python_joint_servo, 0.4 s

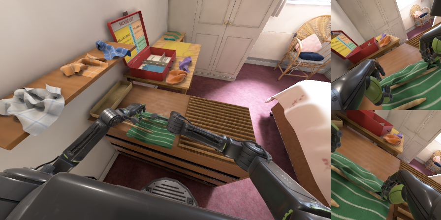R joints 49 11 -78 98 10 -86 88, 466 62 744, 8 16 -98, 99 -10 6, 0, tips 16 45 122, 22 56 125, 4 54 124, -13 52 122, -28 53 110. L joints 0 41 -11 121 31 -54 26, 463 233 780, 24 -22 -95, -96 11 -27, 17, tips 17 -25 107, 17 -69 108, 7 -43 74, -10 -40 66, -21 -39 60. Torso joints 349. Base. Head 12 50. Camera 97 18 1313, 63 13 -77, 21 -98 0
right.servo_j([0.847, 0.186, -1.354, 1.711, 0.174, -1.492, 1.528])
right.gripper.move(0.000)
right.move_thumb(0.016, 0.045, 0.122)
right.move_index(0.022, 0.056, 0.125)
right.move_middle(0.004, 0.054, 0.124)
right.move_ring(-0.013, 0.052, 0.122)
right.move_little(-0.028, 0.053, 0.110)
left.servo_j([0.004, 0.712, -0.186, 2.111, 0.544, -0.946, 0.460])
left.gripper.move(0.017)
left.move_thumb(0.017, -0.025, 0.107)
left.move_index(0.017, -0.069, 0.108)
left.move_middle(0.007, -0.043, 0.074)
left.move_ring(-0.010, -0.040, 0.066)
left.move_little(-0.021, -0.039, 0.060)
torso.move(0.349)
base.move(0.000, 0.000, 0.000)
head.move(0.208, 0.872)

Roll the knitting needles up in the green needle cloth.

right.servo_j([0.868, 0.206, -1.324, 1.731, 0.192, -1.487, 1.509])
right.move_thumb(0.017, 0.057, 0.116)
right.move_index(0.021, 0.046, 0.121)
right.move_middle(0.005, 0.053, 0.123)
left.move_index(0.017, -0.068, 0.108)
head.move(0.206, 0.872)
